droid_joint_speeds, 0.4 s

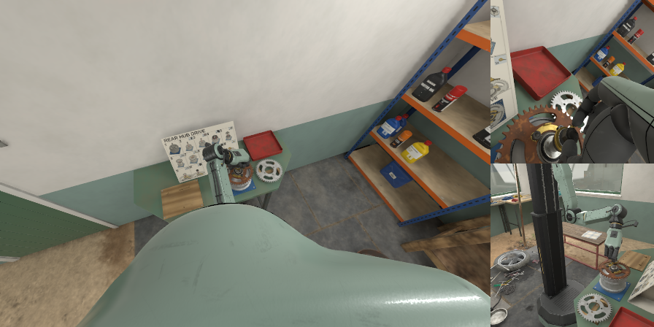R joints -1 10 100 -35 -96 64, 582 -99 198, 0 0 -100, 33 -94 0, 13, tips 23 34 129, 23 79 130, 8 53 89, -13 48 80. Torso joints 826. Base. Head -14 58. Camera 97 -17 993, 52 -13 -84, -24 -97 0

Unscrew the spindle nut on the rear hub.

[-0.06, 0.22, -0.31, -0.12, -0.43, 0.75, 0.88, 0.000, 0.000, 0.000, 0.000, 0.000, 0.000, 0.000, 0.000, 0.000, 0.000, 0.000, 0.000, 0.000, 0.000, 0.000, 0.000, 0.00, 0.00]
